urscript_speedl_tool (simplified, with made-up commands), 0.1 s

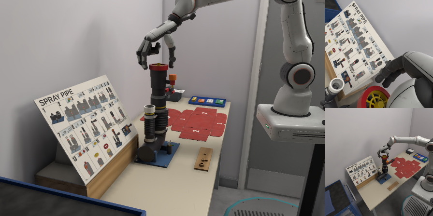R -17 176 1133, 0 100 0, -97 0 -26, 98, tips 21 7 177, 34 126 178, 9 126 178, -14 57 94, -30 56 84. Base. Camera 586, 0 32 95, 100 -1 0

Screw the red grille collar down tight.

speedl(in_tool([0.003, -0.003, -0.001, 0.02, -0.03, -1.07]), a=5)
rq_move(73)
set_thumb([0.000, 0.000, 0.000])
set_index([0.000, 0.000, 0.000])
set_middle([0.000, 0.000, 0.000])
set_ring([0.000, 0.000, 0.000])
set_little([0.000, 0.000, 0.000])
set_base([0.000, 0.000, 0.00])
